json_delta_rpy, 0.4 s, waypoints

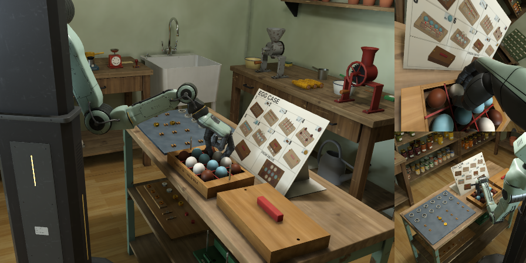R 103 -584 64, 0 0 -100, -19 -98 0, 31, tips 19 32 149, 31 82 150, 8 81 150, -14 52 67. Base. Camera -1223 -587 674, 93 6 -37, 8 -100 4

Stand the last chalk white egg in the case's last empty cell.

{"arm": {"position": {"x": -0.1, "y": 0.3, "z": -0.5}, "grip": 0.32, "thumb": {"thumb_x": 0.0, "thumb_y": -3.6, "thumb_z": -0.3}, "index": {"index_x": -0.1, "index_y": 3.9, "index_z": -0.1}, "middle": {"middle_x": 0.0, "middle_y": 4.1, "middle_z": -0.2}, "ring": {"ring_x": 0.0, "ring_y": -0.5, "ring_z": -0.1}}, "base": {"forward": 0.2, "left": 0.1, "turn_left": 0.0}}
